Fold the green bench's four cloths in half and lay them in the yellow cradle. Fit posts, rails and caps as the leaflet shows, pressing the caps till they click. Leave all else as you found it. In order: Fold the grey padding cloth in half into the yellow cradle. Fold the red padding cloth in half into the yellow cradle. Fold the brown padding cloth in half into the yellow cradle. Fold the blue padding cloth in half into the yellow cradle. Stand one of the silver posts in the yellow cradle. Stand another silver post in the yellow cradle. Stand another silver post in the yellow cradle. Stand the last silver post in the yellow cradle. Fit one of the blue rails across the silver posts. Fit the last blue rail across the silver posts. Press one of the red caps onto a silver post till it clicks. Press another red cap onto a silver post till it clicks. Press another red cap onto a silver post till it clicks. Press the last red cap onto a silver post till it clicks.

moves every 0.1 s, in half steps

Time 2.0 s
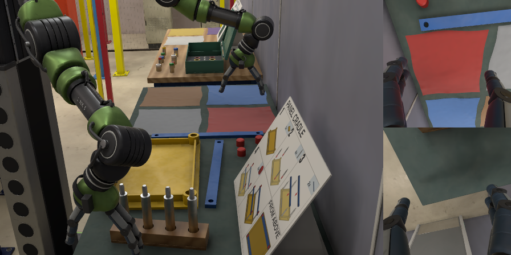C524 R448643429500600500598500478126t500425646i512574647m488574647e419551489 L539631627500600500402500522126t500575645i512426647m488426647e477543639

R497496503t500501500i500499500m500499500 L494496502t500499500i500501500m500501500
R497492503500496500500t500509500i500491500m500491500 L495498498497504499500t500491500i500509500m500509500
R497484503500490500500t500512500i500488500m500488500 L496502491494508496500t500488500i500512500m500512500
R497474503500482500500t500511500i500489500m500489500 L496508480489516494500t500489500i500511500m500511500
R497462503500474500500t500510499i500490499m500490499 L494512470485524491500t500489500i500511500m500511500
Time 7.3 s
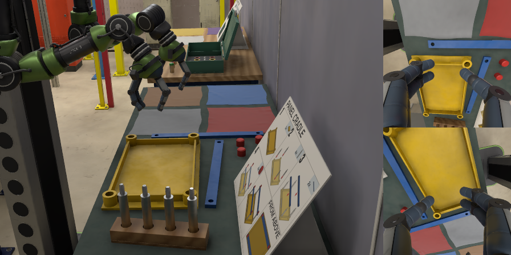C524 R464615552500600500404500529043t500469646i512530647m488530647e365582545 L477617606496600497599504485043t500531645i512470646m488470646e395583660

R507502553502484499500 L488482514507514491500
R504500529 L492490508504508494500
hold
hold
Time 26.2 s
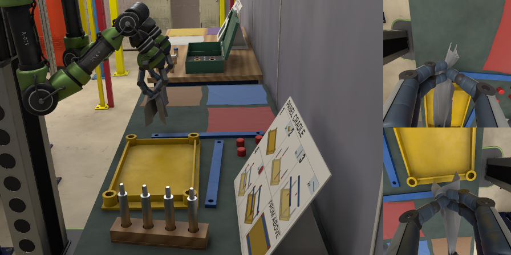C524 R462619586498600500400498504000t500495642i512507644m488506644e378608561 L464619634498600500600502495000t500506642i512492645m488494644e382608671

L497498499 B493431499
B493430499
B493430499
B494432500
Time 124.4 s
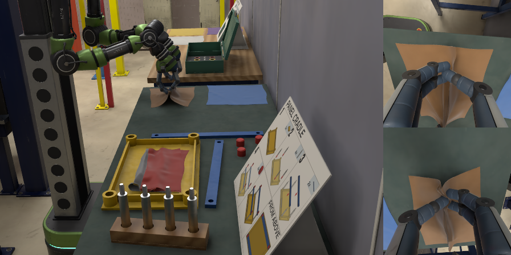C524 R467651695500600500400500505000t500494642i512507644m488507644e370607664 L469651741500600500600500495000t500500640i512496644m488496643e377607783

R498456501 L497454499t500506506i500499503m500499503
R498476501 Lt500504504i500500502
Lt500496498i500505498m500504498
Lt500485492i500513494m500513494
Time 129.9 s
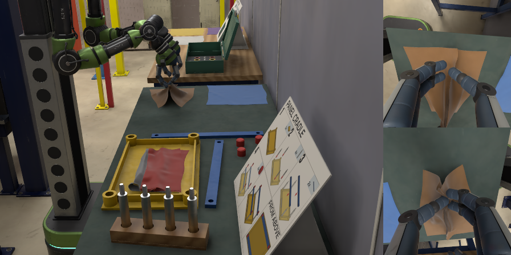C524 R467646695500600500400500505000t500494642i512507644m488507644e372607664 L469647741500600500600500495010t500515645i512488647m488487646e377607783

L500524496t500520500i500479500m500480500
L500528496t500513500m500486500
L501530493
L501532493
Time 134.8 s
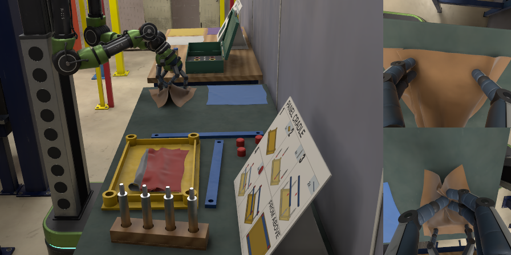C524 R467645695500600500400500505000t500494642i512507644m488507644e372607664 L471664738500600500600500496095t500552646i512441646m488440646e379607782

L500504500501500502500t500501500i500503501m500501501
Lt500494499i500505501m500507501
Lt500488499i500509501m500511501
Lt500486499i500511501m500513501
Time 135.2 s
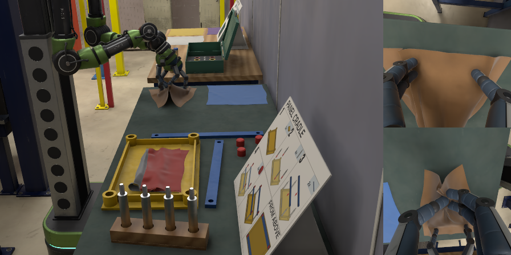C524 R467645695500600500400500505000t500494642i512507644m488507644e372607664 L471664738499600500600501496091t500551646i512443647m488442646e379608782

Lt500489500
Li500509500m500508500
Lt500497500i500508500
hold
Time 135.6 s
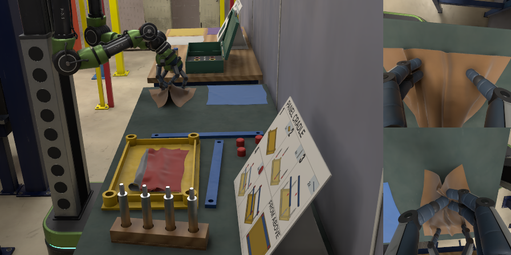C524 R467645695500600500400500505000t500494642i512507644m488507644e372607664 L471664738499600500600501496073t500541645i512450647m488452647e379608782

Li500505500m500504500
L498500501t500499500m500502500
Li500504500
L496498502
L496494502
L496490502t500498500i500503500m500502500
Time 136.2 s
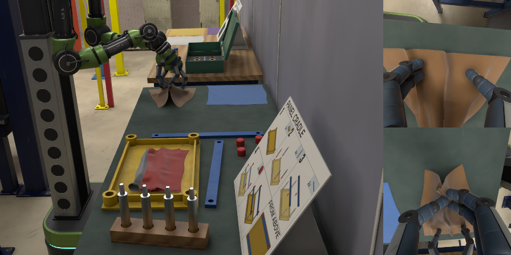C524 R467646695500600500400500505000t500494642i512507644m488507644e372607664 L471664738499600500600501496070t500541645i512454647m488454647e379608782

L496486500t500491499i500508500m500508500
L496488500t500481497i500516499m500516499
L493492499t500473493i500523497m500523497
L491496499t500475492i500522496m500522496
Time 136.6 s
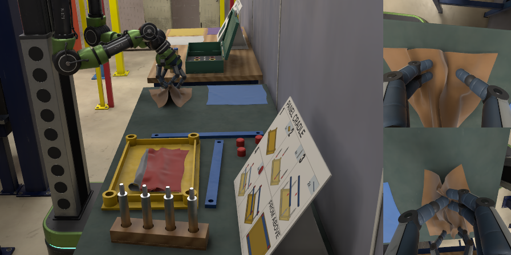C524 R467645695500600500400500505000t500494642i512507644m488507644e372607664 L470662738499600500600501496029t500518641i512472645m488472645e379607782

L488498498t500508503i500501501m500501501
Lt500503504i500501501m500501501
Lt500497501i500505500m500505500
Lt500510502i500496501m500496501
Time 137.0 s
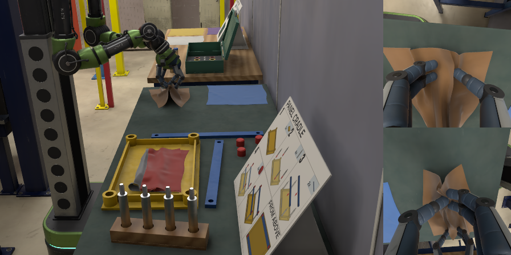C524 R467645695500600500400500505000t500494642i512507644m488507644e371607664 L469662738499600500600501496021t500516643i512478645m488478645e378607783

Lt500513502
L498500501
L498504501
L498506501m500498500
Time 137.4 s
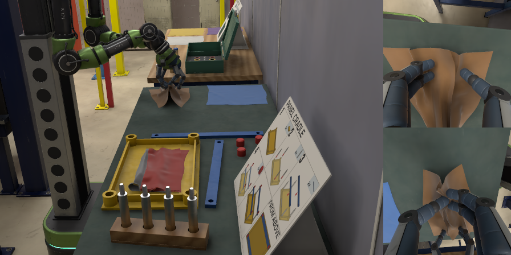C524 R467645695500600500400500505000t500494642i512507644m488507644e372607664 L469663738499600500600501496043t500531645i512471647m488471647e378607783

L498508501
L498508501
L498510501
L497510499
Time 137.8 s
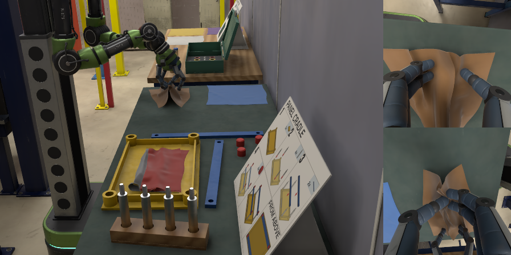C524 R467646695500600500400500505000t500494642i512507644m488507644e372607664 L469664738499600500600501496044t500531645i512470647m488470647e378607783

L497508499
L497510499
L497508499
hold
L497506499
Lt500499500i500501500m500501500
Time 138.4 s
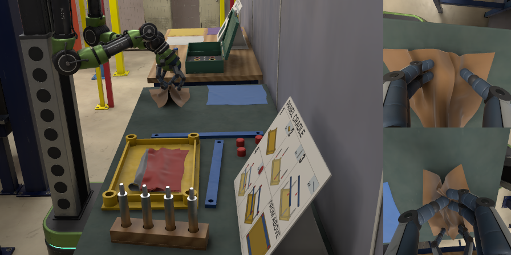C524 R467645695500600500400500505000t500494642i512507644m488507644e372607664 L469664738499600500600501496044t500531645i512470646m488470646e378607783

Lt500492499i500506499m500507499
Lt500485496i500512497m500512497
Lt500482495i500514497m500514497
L496504502t500482494i500514497m500514497
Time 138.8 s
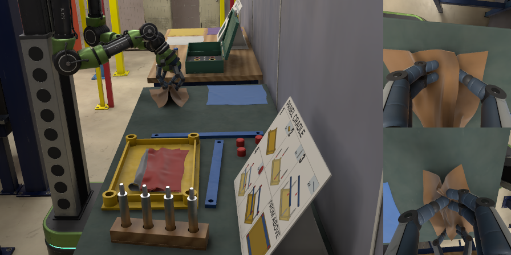C524 R467646695500600500400500505000t500494642i512507644m488507644e372607664 L469665738499600500600501496024t500519642i512478644m488479644e378607783

Lt500490498m500509499
L498502501t500498501i500505500m500504500
L498502501t500503503i500501501m500500501
L498504501t500505503i500498502m500499502
L498506501t500505503m500498502
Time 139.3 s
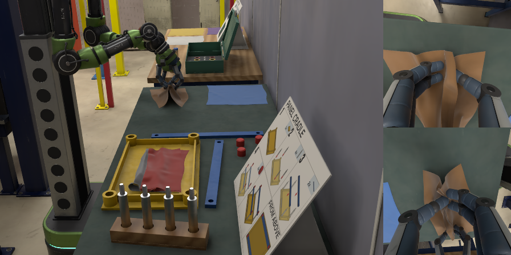C524 R467645695500600500400500505000t500494642i512507644m488507644e372607664 L469665738499600500600501496009t500512642i512486644m488486644e378607783

Lt500505503i500497502m500497502
L498506501
Lt500504502i500497502
Lt500506502i500495502m500496502
Lt500508503i500493502m500494502
L496506500t500509503i500492502m500493502
Lt500510503i500491502m500492502
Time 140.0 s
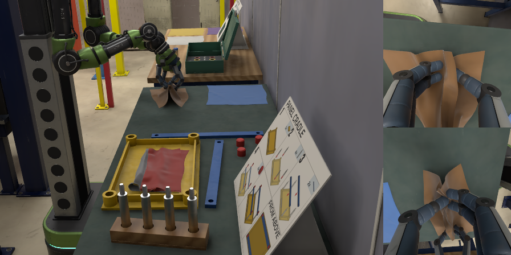C524 R467645695500600500400500505000t500494642i512507644m488507644e372607664 L469665738499600500600501496013t500515643i512484645m488484645e378607783

Lt500512503i500491502m500491502
L498506501t500512503i500491502m500491502
L498506501t500513503i500492502m500491502
Lt500506502i500497502m500497502
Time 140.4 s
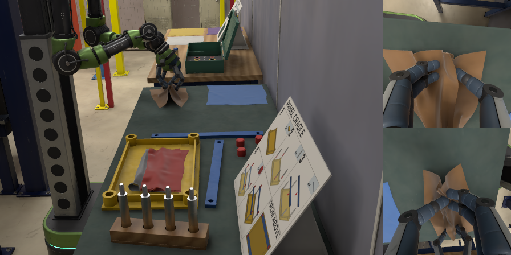C524 R467645695500600500400500505000t500494642i512507644m488507644e372607664 L469664738499600500600501496023t500519644i512479646m488479646e378607783

Lt500501501i500499501m500500501
Lt500495499i500504499m500504499
L498506501t500490497i500507498m500508498
Lt500484494i500512496m500513496
Lt500483493i500513496m500515495
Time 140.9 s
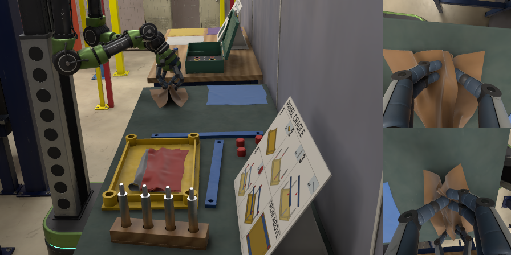C524 R467645695500600500400500505000t500494642i512507644m488507644e372607664 L469665738499600500600501496011t500511642i512485644m488482645e378607783

Lt500486494i500513496m500516495
L500502500t500492497i500508498
L498504501t500495499i500506499m500507499
Lt500498500i500504499m500505499
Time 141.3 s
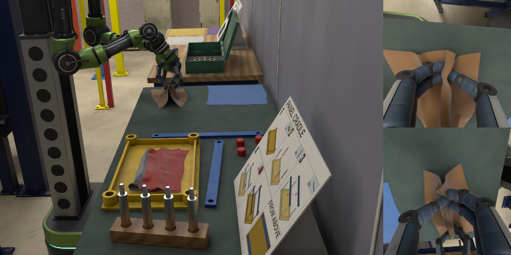C524 R467645695500600500400500505000t500494642i512507644m488507644e372607664 L469665738499600500600501496000t500506640i512489644m488489644e378607783

L498506501t500500501i500502500m500503500
Lt500502502i500500501m500501501
Lt500501501i500501500m500502500
Lt500500501i500501500
Lt500496499i500504499m500505499
L498506501t500490495i500509497m500510497
Lt500485492i500513495m500514495
Lt500484491i500514494m500515494
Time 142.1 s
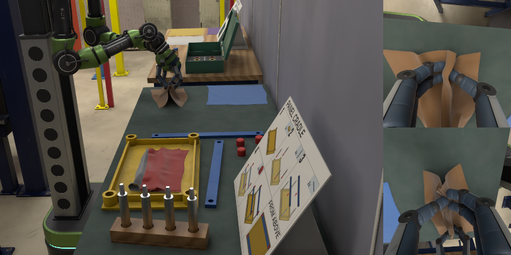C524 R467645695500600500400500505000t500494642i512507644m488507644e372607664 L469665738499600500600501496000t500506642i512490644m488489644e378607783

hold
Lm500515494
hold
L500504500
hold
L500506500
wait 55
Lt500485492
L502506499t500491495i500509497m500510496
L504506500t500502501i500500501m500502500
L506506500t500515504i500489503m500490502
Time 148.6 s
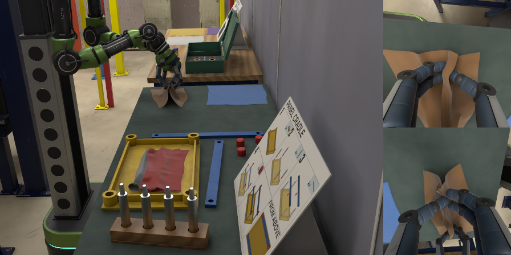C524 R467645695500600500400500505000t500494642i512507644m488507644e372607664 L469665738499600500600501496000t500506641i512490644m488489645e378607783

L509506501t500513504i500492502m500493502
L511508500t500519503i500484502m500485502
L509508501t500512503i500489502m500491502
L506508500t500520502i500481501m500483501
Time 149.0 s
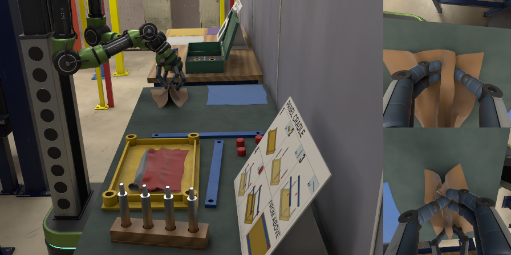C524 R467645695500600500400500505000t500494642i512507644m488507644e372607664 L471664738499600500600501496020t500518644i512481645m488480646e379608782

L504508500t500515502i500487501m500488501
L504510500t500523501i500480501m500481501
L507510501t500518501i500486501m500487501
L507510501t500522500i500483500m500483500
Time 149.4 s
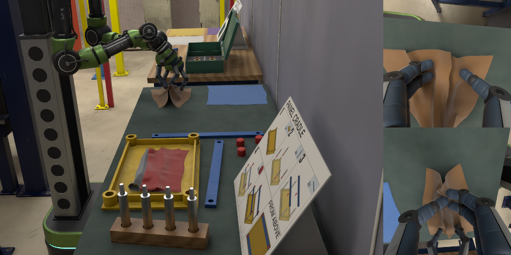C524 R467645695500600500400500505000t500494642i512507644m488507644e372607664 L473664738499600500600501496047t500532645i512468646m488468646e380608781

L505510502t500519500i500484500m500485500
L504510500t500518500i500484500m500484500
L504508500t500516500i500484500m500485500
L504506500t500509500i500492500m500492500
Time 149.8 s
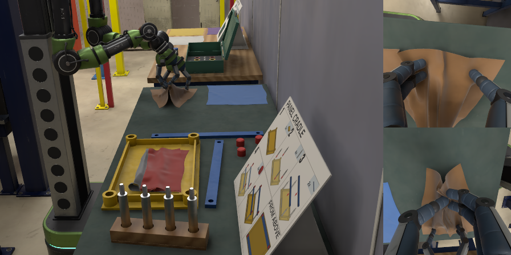C524 R467645695500600500400500505000t500494642i512507644m488507644e372607664 L474664737499600500600501496076t500549645i512456646m488456646e382608780

L504506500t500491500i500506500m500506500
L503504503t500479499i500515500m500515500
L505504502t500471497i500523499m500523499
L505504502t500480498i500516499m500516499
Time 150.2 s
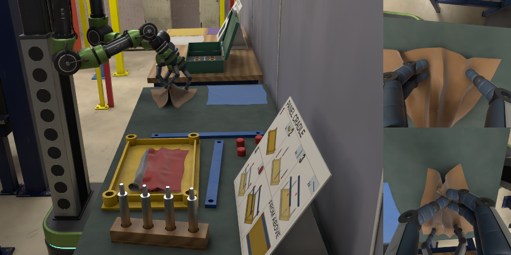C524 R467645695500600500400500505000t500494642i512507644m488507644e372607664 L475664738499600500600501496055t500535644i512464646m488463646e383608780

L507504501t500491499i500509499
L509504501t500504501i500500501m500501500
L511506500t500506502
L511508500t500517502i500488501m500490501
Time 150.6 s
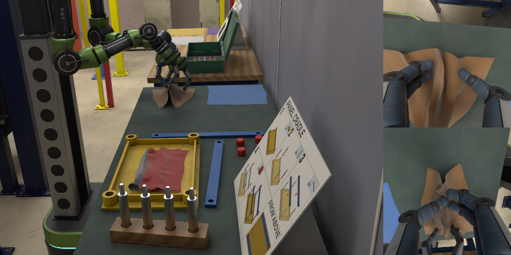C524 R467645695500600500400500505000t500494642i512507644m488507644e372607664 L477664738498600500600502496043t500528644i512469646m488467646e384608779

L509508501t500509502i500496501m500498501
L509508501t500518502i500489501m500490501
L506510500t500512502i500494501m500496501
L507510501t500522500i500486500m500487500
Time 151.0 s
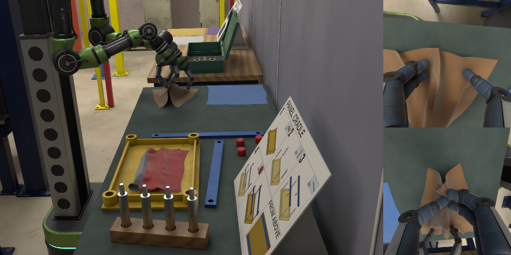C524 R467645695500600500400500505000t500494642i512507644m488507644e372607664 L478664737499600500600501496058t500536645i512462646m488461647e385608778

L506510500t500531498i500476499m500478499
L504510500t500536496i500471498m500472498
Lt500524497i500472497m500474497
Lt500503500i500475496m500481496
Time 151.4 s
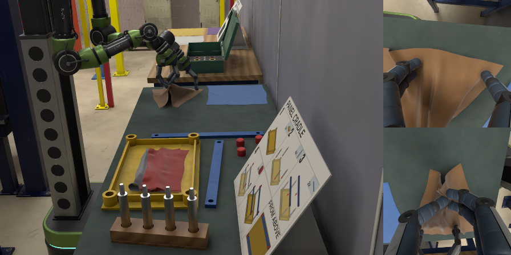C524 R468646695499600500400499505000t500494642i512507644m488507644e372607664 L481664737499600500600501495112t500570643i512446647m488436646e387608778

Lt500491502i500479496m500501500
Lt500486504i500506501m500510503
Lt500477505i500526504m500520505
Lt500469504i500535503m500525504
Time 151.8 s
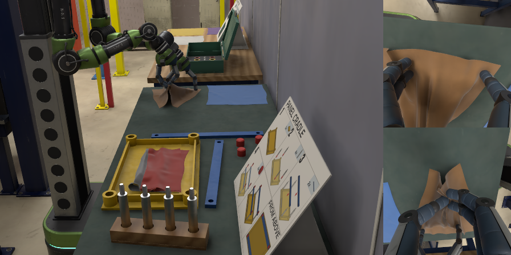C524 R467645695500600500400500505000t500494642i512507644m488507644e371607664 L480665737500600500600500496110t500563645i512437646m488436646e386608778

Lt500470502i500530501m500525503
Lt500477500m500519501
Lt500486498i500511499m500514499
Lt500492498m500513498
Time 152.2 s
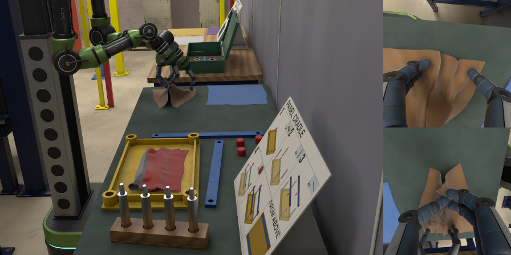C524 R467645695500600500400500505000t500494642i512507644m488507644e372607664 L480664737500600499600500496068t500543647i512466647m488450648e386608778

Lt500493498i500504499m500514498
hold
Lt500495500
Lt500495500i500504500m500505500
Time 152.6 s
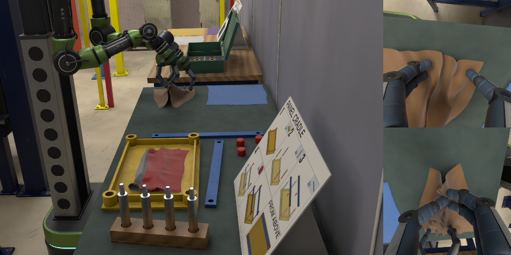C524 R467645695500600500400500505000t500494642i512507644m488507644e372607664 L480664737500600500600500496060t500541645i512467646m488461646e386608778

Lt500496500i500503500m500503500
L498500501500500500500t500497500
L498498501t500498500i500502500m500501500
L496496502501500502500
L494490502
L494482502
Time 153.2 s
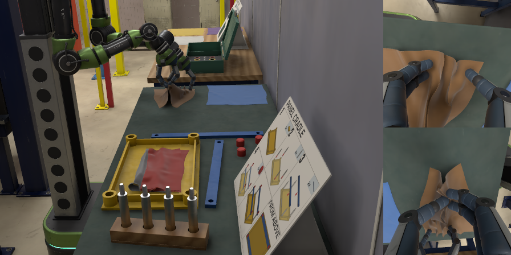C524 R467646695500600500400500505000t500494642i512507644m488507644e372607664 L480664737499600500600501496057t500540645i512468646m488462646e386608778

L496478500501500502500
L497476499t500507501i500486501m500493501
L497476499t500515501i500478501m500484501
Lt500519500i500476500m500481500
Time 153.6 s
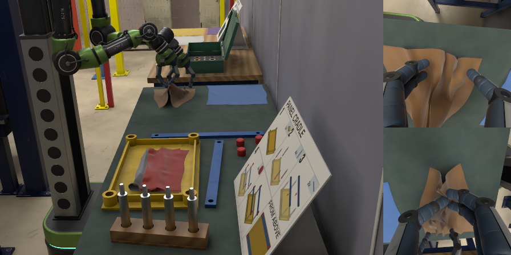C524 R467645695500600500400500505000t500494642i512507644m488507644e371607664 L480660737498600500600502496072t500546646i512458647m488456647e386608778

L498490501
hold
hold
hold
Li500499500
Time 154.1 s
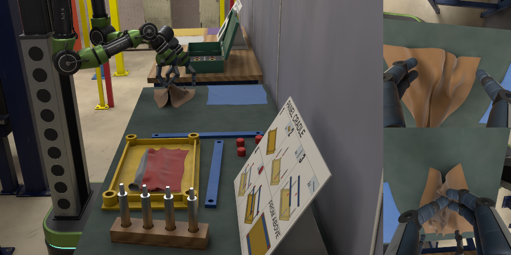C524 R467645695500600500400500505000t500494642i512507644m488507644e371607664 L480659737498600500600502496100t500559645i512442647m488442646e386608778

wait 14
L497498499t500498500i500502500m500502500
L496496500t500490500i500510500m500511500
Lt500488500i500512500m500513500
L494494500t500488500i500512500m500512500
L494494500t500488500i500512500m500512500
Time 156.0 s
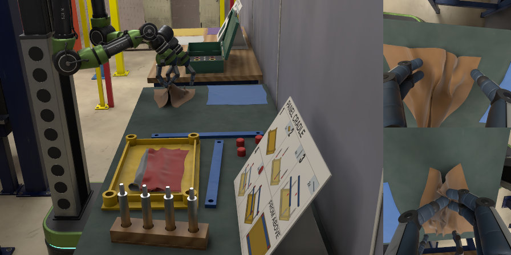C524 R467645695500600500400500505000t500494642i512507644m488507644e371607664 L479659737498600500600502496077t500548645i512453646m488454646e386608778

L492492501t500488500i500512500m500512500
L492494501499500498500t500488500i500512500m500512500
L492494501t500488500i500512500m500512500
L492496501t500488500i500512500m500512500
